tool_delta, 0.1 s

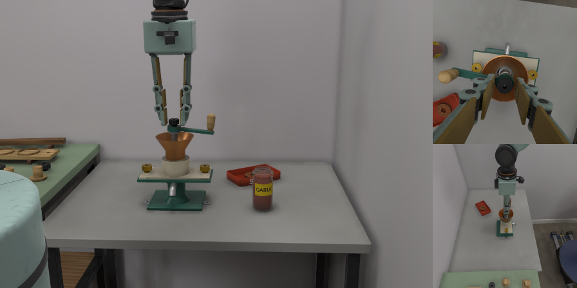R -114 267 1227, 0 100 0, -100 0 8, 37. Base. Camera 512, 0 27 96, 100 1 0

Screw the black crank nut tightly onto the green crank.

R500500500500500458500 B500500500
